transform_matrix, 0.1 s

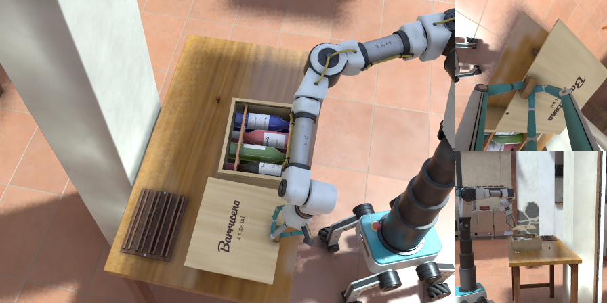R 600 120 162, 31 -13 -94, 86 -38 34, 9, tips 0 -24 197, 3 3 199, -3 3 199. Base. Camera 816 692 1611, -8 -52 -85, -98 19 -3
matrix: 0.401 0.861 0.314 0.600 0.916 -0.379 -0.131 0.120 0.006 0.340 -0.941 0.162; gripper: 0.009; thumb: 0.000 -0.024 0.197; index: 0.003 0.003 0.199; middle: -0.003 0.003 0.199
base: 0.000 0.000 0.000

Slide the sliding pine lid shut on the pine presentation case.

matrix: 0.401 0.859 0.320 0.600 0.916 -0.377 -0.136 0.123 0.003 0.348 -0.938 0.162; gripper: 0.065; thumb: 0.000 0.016 0.181; index: -0.044 -0.026 0.164; middle: 0.044 -0.026 0.164
base: -0.001 -0.007 0.006
